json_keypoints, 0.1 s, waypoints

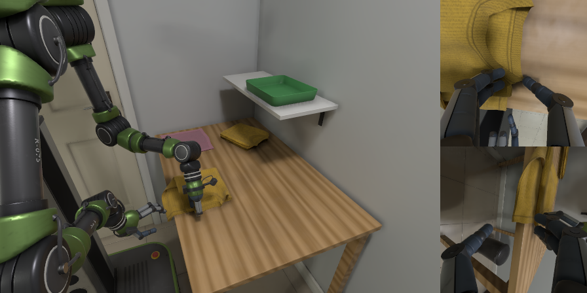R 223 -114 788, 77 33 -54, 50 21 84, 70, tips 0 -44 145, 12 42 147, -12 43 147. L 372 -121 799, 0 10 -99, 0 -99 -10, 29, tips 0 24 145, 12 -23 146, -12 -22 146. Base. Camera 269 -746 1457, 27 81 -52, 94 -33 -3
{"right": {"points": [130.7, -153.0, 853.4, 200.8, -123.0, 750.4, 245.9, -104.3, 825.7], "thumb": [0.0, -44.2, 145.3], "index": [11.5, 42.4, 146.8], "middle": [-11.5, 42.8, 146.8]}, "left": {"points": [372.8, -133.6, 918.7, 372.4, -145.5, 796.8, 372.4, -96.6, 802.0], "thumb": [0.0, 23.9, 145.2], "index": [11.5, -22.7, 146.4], "middle": [-11.5, -22.1, 146.2]}, "base": [0.0, 0.0, 0.000]}

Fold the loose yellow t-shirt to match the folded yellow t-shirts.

{"right": {"points": [130.3, -152.8, 853.6, 200.4, -122.9, 750.5, 245.6, -104.1, 825.9], "thumb": [0.0, -44.5, 145.3], "index": [11.5, 42.1, 146.9], "middle": [-11.5, 42.6, 146.9]}, "left": {"points": [372.5, -132.4, 917.8, 372.5, -142.0, 796.3, 372.5, -99.3, 800.5], "thumb": [0.0, 20.4, 145.2], "index": [11.5, -18.8, 146.4], "middle": [-11.5, -18.6, 146.2]}}
